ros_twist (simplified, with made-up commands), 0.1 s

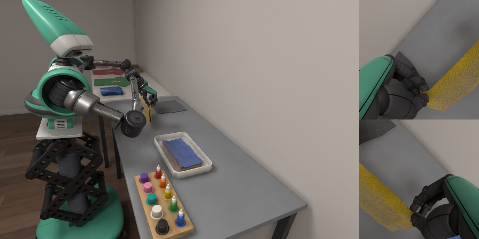R 454 -16 1000, -1 -1 -100, 99 14 -1, 0, tips 16 44 122, 24 59 125, 6 57 124, -10 43 56, -22 42 51. L 468 200 1000, -1 0 -100, -96 29 0, 0, tips 18 -43 122, 24 -57 126, 7 -54 125, -10 -43 56, -22 -41 51. Base. Camera 122 -1115 1446, 40 81 -43, 91 -42 5

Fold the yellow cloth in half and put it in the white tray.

right_twist: {linear: {x: 0.000, y: 0.000, z: 0.000}, angular: {x: 0.00, y: 0.00, z: 0.00}}
right_gripper: {position: 0.000}
right_thumb: {thumb_x: 0.000, thumb_y: 0.000, thumb_z: 0.000}
right_index: {index_x: 0.000, index_y: 0.000, index_z: 0.000}
right_middle: {middle_x: 0.000, middle_y: 0.000, middle_z: 0.000}
right_ring: {ring_x: 0.000, ring_y: 0.000, ring_z: 0.000}
right_little: {little_x: 0.000, little_y: 0.000, little_z: 0.000}
left_twist: {linear: {x: 0.000, y: 0.000, z: 0.000}, angular: {x: 0.00, y: 0.00, z: 0.00}}
left_gripper: {position: 0.000}
left_thumb: {thumb_x: 0.000, thumb_y: 0.000, thumb_z: 0.000}
left_index: {index_x: 0.000, index_y: 0.000, index_z: 0.000}
left_middle: {middle_x: 0.000, middle_y: 0.000, middle_z: 0.000}
left_ring: {ring_x: 0.000, ring_y: 0.000, ring_z: 0.000}
left_little: {little_x: 0.000, little_y: 0.000, little_z: 0.000}
cmd_vel: {linear: {x: 0.007, y: -0.218}, angular: {z: -0.01}}
